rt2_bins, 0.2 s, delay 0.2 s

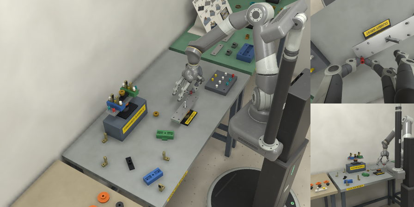R 509 21 120, 2 7 -100, 31 95 7, 8, tips 0 -16 175, 30 97 176, 0 15 177, -30 95 176. Base. Camera -455 1213 1494, 53 -49 -69, -72 -69 -6

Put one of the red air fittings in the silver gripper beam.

0 128 128 127 128 128 128 255 128 128 128 128 128 128 128 128 128 128 128 128 128 128 128
